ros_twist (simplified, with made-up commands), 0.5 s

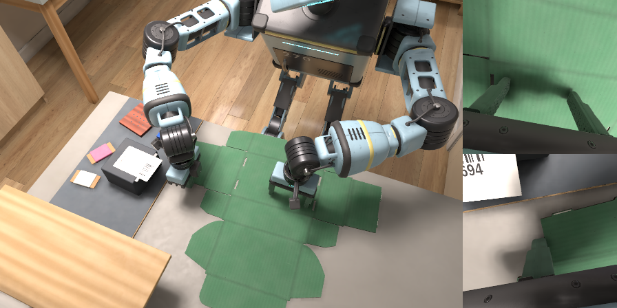R 639 -203 12, 0 0 -100, -100 -4 0, 0. L 581 76 18, -1 -6 -100, 1 -100 6, 90. Base. Camera 1071 152 941, -51 -25 -83, -38 92 -5

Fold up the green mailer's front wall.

right_twist: {linear: {x: -0.029, y: 0.008, z: 0.032}, angular: {x: 0.00, y: -0.01, z: -0.10}}
right_gripper: {position: 0.000}
left_twist: {linear: {x: 0.001, y: -0.001, z: -0.003}, angular: {x: 0.04, y: 0.00, z: 0.00}}
left_gripper: {position: 0.090}
cmd_vel: {linear: {x: 0.000, y: 0.000}, angular: {z: 0.000}}
